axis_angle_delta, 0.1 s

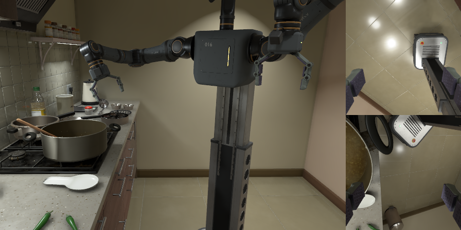R 387 -394 296, -18 36 -91, -62 68 39, 106. L 402 336 413, 0 0 -100, 0 -100 0, 106. Camera 1138 512 501, -78 -57 -24, -60 80 2

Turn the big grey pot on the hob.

right position: -0.3 -0.3 -1.0; rotation: -0.18 -0.11 0.98 2.1; gripper: 6.6
left position: 0.0 0.0 0.0; rotation: -0.29 -0.92 0.28 0.1
